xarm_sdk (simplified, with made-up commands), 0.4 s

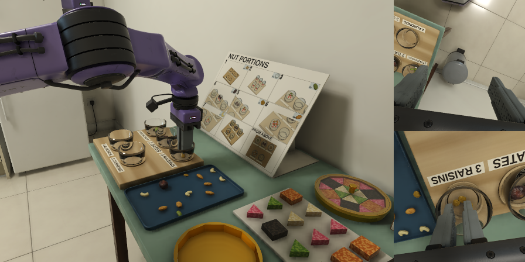R 599 -253 50, 0 0 -100, 29 96 0, 16. L 492 109 303, 0 0 -100, 0 100 0, 94. Base. Camera 138 -781 413, 63 66 -41, 73 -68 3
right.set_servo_cartesian([599.5, -252.8, 49.6, 179.8, 0.1, 163.3])
right.set_gripper_position(141)
left.set_servo_cartesian([491.7, 108.9, 303.0, 180.0, 0.0, -180.0])
left.set_gripper_position(850)
base.move(0.0, 0.0, 0.0)

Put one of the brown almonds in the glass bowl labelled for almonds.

right.set_servo_cartesian([583.8, -304.2, 107.0, 179.8, 0.2, 157.1])
left.set_servo_cartesian([491.6, 109.0, 303.1, 180.0, 0.0, -180.0])
base.move(0.0, 0.1, 0.0)
